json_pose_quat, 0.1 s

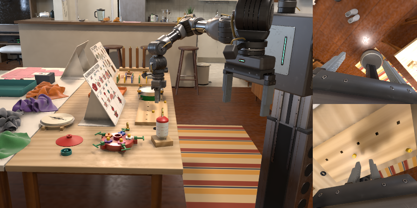R 219 -615 83, 0 0 -100, -72 -69 0, 25. L 543 295 370, 0 0 -100, 0 -100 0, 110. Base. Camera 1104 792 597, -50 -81 -31, -85 52 2
{"right": {"position": [0.219, -0.615, 0.083], "rotation": [0.000, 0.921, -0.391, -0.001], "gripper": 0.025}, "left": {"position": [0.543, 0.295, 0.370], "rotation": [0.001, 1.000, 0.000, 0.000], "gripper": 0.110}, "base": [0.000, 0.000, 0.000]}

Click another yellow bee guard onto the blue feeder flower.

{"right": {"position": [0.171, -0.657, 0.084], "rotation": [0.001, 0.926, -0.378, 0.000]}, "left": {"position": [0.544, 0.295, 0.369]}}
